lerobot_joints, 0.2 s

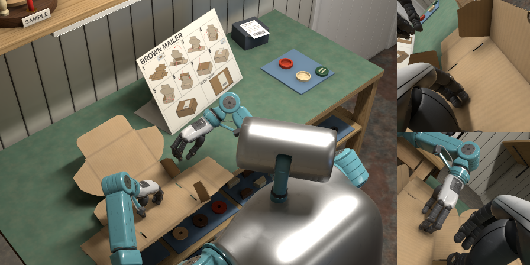R joints 50 11 -6 87 68 -92 -52, 568 -107 897, 10 35 -93, 21 91 36, 17, tips 15 31 125, 21 62 125, 4 63 125. L joints 51 12 -32 83 56 -85 -42, 544 57 797, 0 0 -100, -22 98 0, 49, tips 15 -17 123, 21 -81 124, 4 -81 124. Torso joints 227. Base. Camera -405 668 2197, 55 -47 -69, -66 -75 -1
{"right_j1.pos": 49.8, "right_j2.pos": 11.1, "right_j3.pos": -6.4, "right_j4.pos": 86.6, "right_j5.pos": 68.1, "right_j6.pos": -92.5, "right_j7.pos": -52.3, "right_grip.pos": 17, "right_thumb_x.pos": 15.0, "right_thumb_y.pos": 31.2, "right_thumb_z.pos": 124.5, "right_index_x.pos": 21.1, "right_index_y.pos": 62.5, "right_index_z.pos": 125.4, "right_middle_x.pos": 4.3, "right_middle_y.pos": 63.3, "right_middle_z.pos": 125.2, "left_j1.pos": 51.4, "left_j2.pos": 12.1, "left_j3.pos": -31.8, "left_j4.pos": 83.1, "left_j5.pos": 56.4, "left_j6.pos": -84.6, "left_j7.pos": -42.2, "left_grip.pos": 51, "left_thumb_x.pos": 15.5, "left_thumb_y.pos": -17.0, "left_thumb_z.pos": 123.5, "left_index_x.pos": 20.7, "left_index_y.pos": -81.1, "left_index_z.pos": 124.5, "left_middle_x.pos": 4.1, "left_middle_y.pos": -80.5, "left_middle_z.pos": 124.3, "t1.pos": 226.6, "forward.pos": 0.0, "left.pos": 0.0, "turn_left.pos": 0.0}

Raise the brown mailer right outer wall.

{"right_j1.pos": 40.0, "right_j2.pos": 13.6, "right_j3.pos": -3.0, "right_j4.pos": 99.3, "right_j5.pos": 66.6, "right_j6.pos": -86.8, "right_j7.pos": -46.2, "right_grip.pos": 48, "right_thumb_x.pos": 15.0, "right_thumb_y.pos": 14.2, "right_thumb_z.pos": 124.5, "right_index_x.pos": 21.1, "right_index_y.pos": 79.5, "right_index_z.pos": 125.4, "right_middle_x.pos": 4.3, "right_middle_y.pos": 78.3, "right_middle_z.pos": 125.2, "left_j1.pos": 50.7, "left_j2.pos": 12.2, "left_j3.pos": -32.7, "left_j4.pos": 81.8, "left_j5.pos": 55.2, "left_j6.pos": -84.0, "left_j7.pos": -43.0, "left_grip.pos": 56, "left_thumb_x.pos": 15.4, "left_thumb_y.pos": -12.2, "left_thumb_z.pos": 124.0, "left_index_x.pos": 20.7, "left_index_y.pos": -80.8, "left_index_z.pos": 125.8, "left_middle_x.pos": 4.1, "left_middle_y.pos": -82.2, "left_middle_z.pos": 124.9, "t1.pos": 225.5, "forward.pos": -0.1, "left.pos": 0.0, "turn_left.pos": 0.0}
